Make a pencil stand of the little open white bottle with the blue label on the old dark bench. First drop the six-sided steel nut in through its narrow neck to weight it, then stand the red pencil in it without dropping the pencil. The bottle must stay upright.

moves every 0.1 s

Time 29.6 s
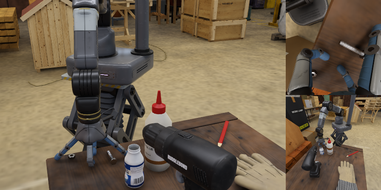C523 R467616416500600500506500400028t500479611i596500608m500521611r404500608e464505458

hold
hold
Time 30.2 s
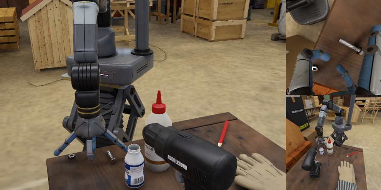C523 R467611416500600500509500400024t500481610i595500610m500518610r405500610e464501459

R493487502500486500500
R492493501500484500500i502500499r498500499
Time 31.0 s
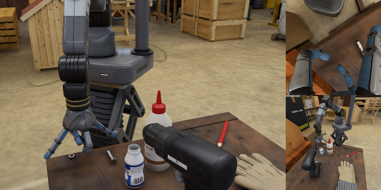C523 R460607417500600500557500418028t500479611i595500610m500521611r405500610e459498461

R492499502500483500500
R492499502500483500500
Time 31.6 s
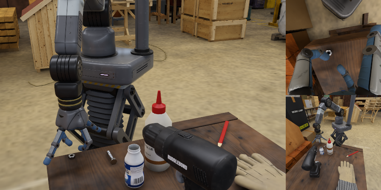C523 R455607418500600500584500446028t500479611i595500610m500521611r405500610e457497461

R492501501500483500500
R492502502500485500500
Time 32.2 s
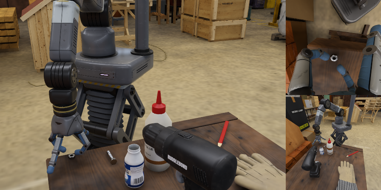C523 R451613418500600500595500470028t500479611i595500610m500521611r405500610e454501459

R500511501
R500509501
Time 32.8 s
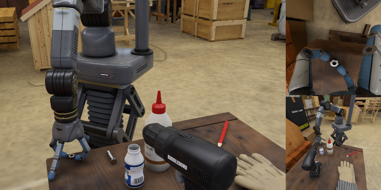C523 R451616418500600500595500470027t500480610i595500610m500520610r405500610e454504458

Rt500501499i501500499m500498499r499500499
Rt500502499i498500502m500495498r502500502
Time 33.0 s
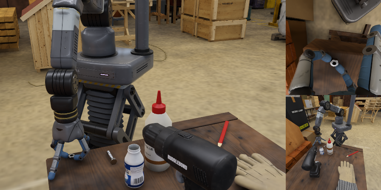C523 R452617418500600500595500470019t500484610i595500610m500516610r405500610e454504458

Rt500502499i495500504m500496498r505500504
Ri495500504r506500505
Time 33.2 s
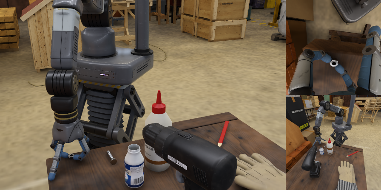C523 R452617418500600500595500470015t500485609i592500613m500514609r406500611e454504458

Ri495500504r506500505
Ri495500503
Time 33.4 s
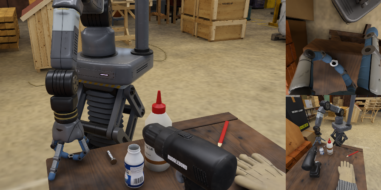C523 R451617417500600499595500470014t500486609i589500614m500513609r407500611e454504458

Rt500501500m500498499r506500505
Ri497500502m500497499r506500505
Ri495500503
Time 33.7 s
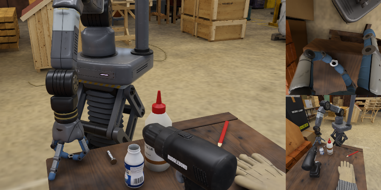C523 R451617417500600499595500470013t500486609i586500617m500513609r407500612e454504458

Rt500502500i495500503
hold
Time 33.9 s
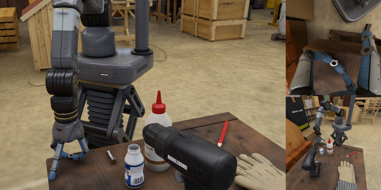C523 R451617417500600499595500470013t500486609i581500619m500513609r407500612e454504458

Ri497500501
Ri498500501m500497499
Ri498500501
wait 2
R500498503
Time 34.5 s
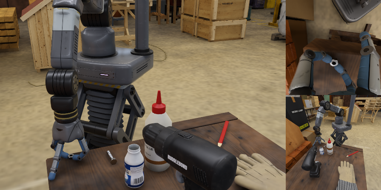C523 R451617417500600499595500470013t500486609i579500620m500513609r408500612e454504458

R500495503
R500493502
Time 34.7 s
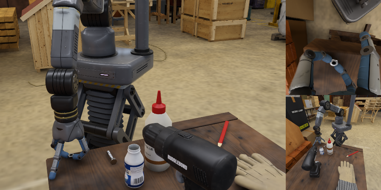C523 R452616418500600500595500470013t500486610i579500620m500513609r410500614e454504458

R499490501t500503499
R499489501
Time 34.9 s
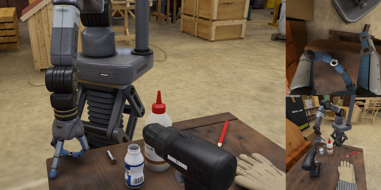C523 R452614418500600500595500470013t500486610i579500620m500513609r412500616e454502459

R500488501m500496498
R502485500500499500500
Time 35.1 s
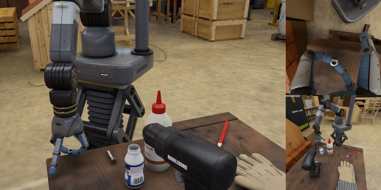C523 R452612418500600500595500470013t500487610i579500620m500513610r413500616e454501460

R506480497499497500500
R514475492498496500500
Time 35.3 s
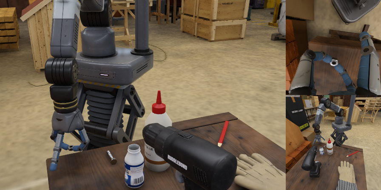C523 R453608417500600499596500472012t500487610i579500620m500513610r413500616e455498461

R522472487498495500500
R530471481497493500500
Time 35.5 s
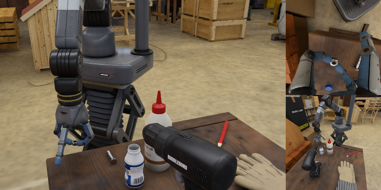C523 R457602414500600498597500475012t500487610i579500620m500513610r413500616e458495462

R535471478497493500500
R537473476497493500500
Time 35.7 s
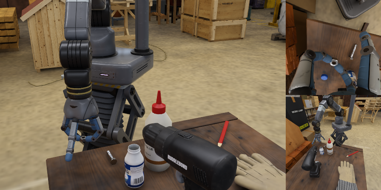C523 R465596409500600496598500481012t500487610i579500620m500513610r413500616e462494463

R538474476497492500500
R539476476497492500500
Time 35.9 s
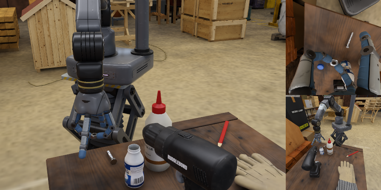C523 R473590403500600494599499487012t500487610i579500620m500513610r413500616e467495463

R538477476497493500500
R535479478497494500500
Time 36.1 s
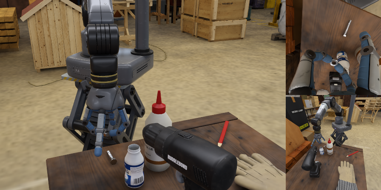C523 R482586397500600492600500492012t500487610i579500620m500513610r413500616e471497462

R530483482497495500500
R522487487497496500500
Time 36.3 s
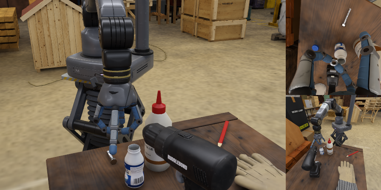C523 R489582393500599490600500496012t500487610i579500620m500513610r413500616e474501461

R514491492498497500500
R506495496
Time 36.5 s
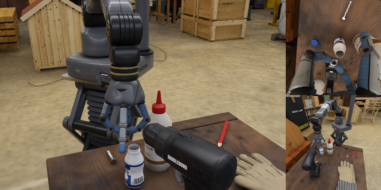C523 R492580390500599488600500498012t500487610i579500620m500513610r413500616e476503460

hold
hold
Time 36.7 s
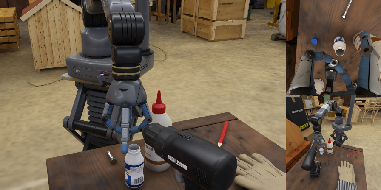C523 R493580390500599488600500499012t500487610i579500620m500513610r413500616e476504460

hold
R504505503
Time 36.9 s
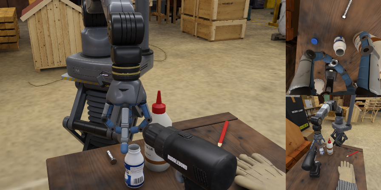C523 R493580390500599488600500499012t500487610i579500620m500513610r413500616e476504460

R508512504
R508514505
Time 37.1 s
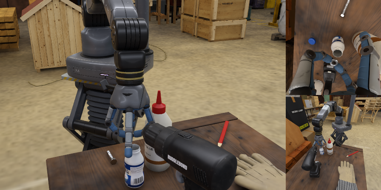C523 R495584390500599488600500499012t500487610i579500620m500513610r413500616e477505460

R506512504499499500500
R503509503
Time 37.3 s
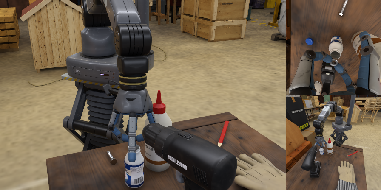C523 R496586391500599487600500499012t500487610i579500620m500513610r413500616e478506460

R501507502
R500507502
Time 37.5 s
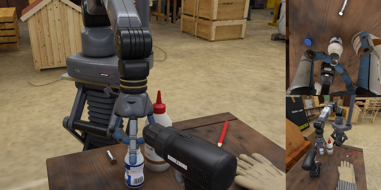C523 R496588391500599487600500499012t500487610i579500620m500513610r413500616e478507460

R500506501
R500506501
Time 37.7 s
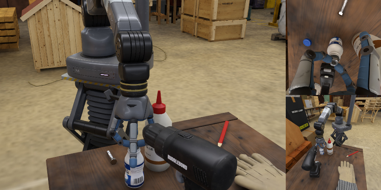C523 R497590391500599487600500499012t500487610i579500620m500513610r413500616e478508459

R500505501
R499502502
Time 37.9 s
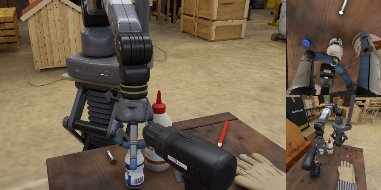C523 R497591391500599487600500499012t500487610i579500620m500513610r413500616e478508459

hold
hold
hold
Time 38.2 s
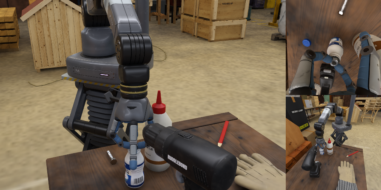C523 R497591391500599487600500499012t500487610i579500620m500513609r413500616e478508459

Rt500501499m500498499
Rt500500501m500499500
Rt500498500m500502500
Rt500496500m500504500
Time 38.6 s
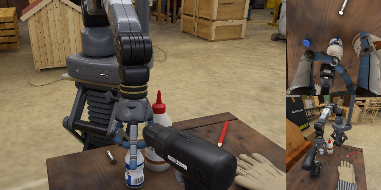C523 R497591391500599487600500499014t500486610i579500620m500514609r413500616e478508459

hold
hold
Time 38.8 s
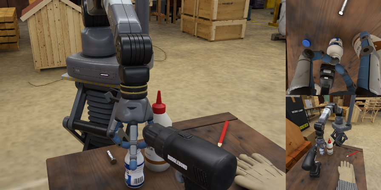C523 R496591391500599487600500499018t500484609i579500620m500515609r413500616e478508459

Rm500502501
hold
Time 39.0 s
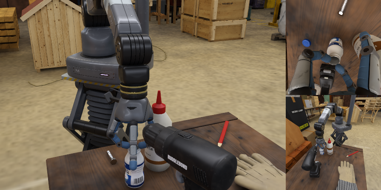C523 R496591391500599487600500499018t500484609i579500620m500516609r413500616e478508459

Rt500498502
Rm500502502
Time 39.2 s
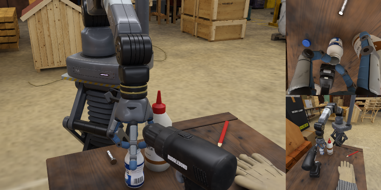C523 R496591391500599487600500499019t500484609i579500620m500516609r413500616e478508459

hold
hold
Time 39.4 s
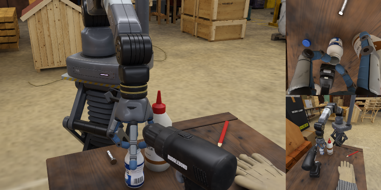C523 R496591391500599487600500499019t500483609i579500620m500516609r413500616e478508459

R499492501
R498483501m500502502
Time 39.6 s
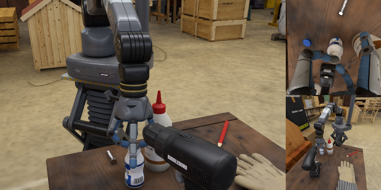C523 R496589391500599487600500500021t500482610i579500620m500517610r413500616e478508459

R493477501i506500497m500501501r497500498
R488476502i511500493m500501500r495500496
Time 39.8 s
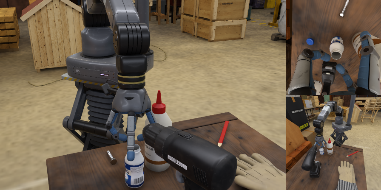C523 R495584391500599487600500500022t500482611i582500619m500518611r412500615e477505460

R488481502i511500493
R491487501i510500493
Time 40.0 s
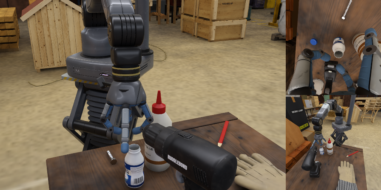C523 R492581391500599487600500500023t500482611i589500614m500518611r410500614e476502461

R495493501i508500494r497500497
hold
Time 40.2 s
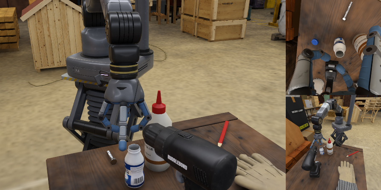C523 R491580391500599487600500500023t500482611i594500610m500518611r410500614e475501461

Rr496500497
Rr497500497
Rt500499501i501500499m500501501r493500494
Rt500493506i498500502m500507506r498500498
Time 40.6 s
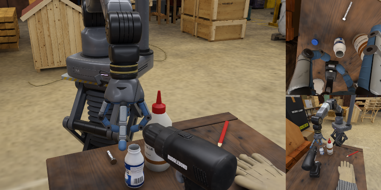C523 R491580391500599487600500500023t500482611i596500609m500518611r408500613e475501461

Rt500480512i490500507m500523513r506500504
Rt500463513i483500511m500539513r515500509
